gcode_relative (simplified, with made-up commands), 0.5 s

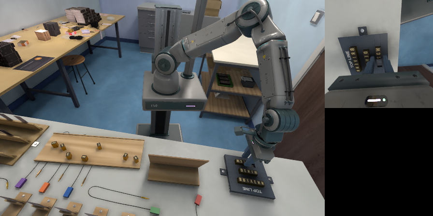R 498 289 850, 0 -1 -100, -98 20 0, 25. Base. Camera 793 -91 1381, -74 8 -66, 5 100 6

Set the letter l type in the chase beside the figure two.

G91 G1 X-27.4 Y-104.5 Z12.7 A0.1 B-0.2 C6.3 S25.2
